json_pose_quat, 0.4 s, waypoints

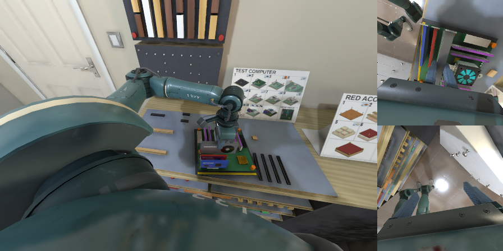R 362 -380 216, 0 0 -100, 0 -100 0, 110. L 392 197 138, 1 0 -100, 70 71 1, 17. Base. Head 46 44. Camera 86 59 545, 49 51 -70, 72 -69 0
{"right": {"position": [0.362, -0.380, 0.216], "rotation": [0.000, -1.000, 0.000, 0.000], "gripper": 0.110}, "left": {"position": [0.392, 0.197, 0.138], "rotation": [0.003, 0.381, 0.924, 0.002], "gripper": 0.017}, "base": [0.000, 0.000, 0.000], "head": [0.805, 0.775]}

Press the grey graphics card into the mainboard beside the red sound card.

{"left": {"position": [0.392, 0.197, 0.121], "rotation": [0.003, 0.382, 0.924, 0.001], "gripper": 0.000}, "head": [0.802, 0.775]}
